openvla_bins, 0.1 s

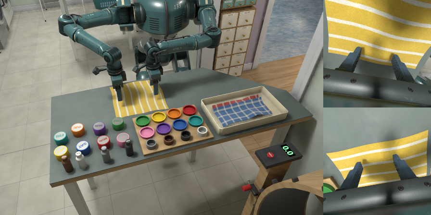R -206 -67 1238, 2 74 67, -27 -64 72, 69. L -38 -98 1272, 2 74 67, -26 -64 72, 69. Base. Camera 822, -2 -74 -67

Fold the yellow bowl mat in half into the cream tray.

128 131 130 128 128 128 160 128 130 131 128 128 128 160 128 128 128
